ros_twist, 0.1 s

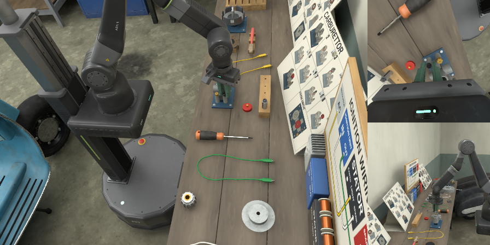R 498 30 905, 0 0 -100, -92 40 0, 16. Base. Camera 635 -717 1732, -25 57 -78, 97 18 -18

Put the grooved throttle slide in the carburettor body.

twist: {linear: {x: 0.011, y: -0.004, z: 0.072}, angular: {x: 0.00, y: 0.01, z: 0.25}}
gripper: {position: 0.016}
cmd_vel: {linear: {x: 0.000, y: 0.000}, angular: {z: 0.00}}
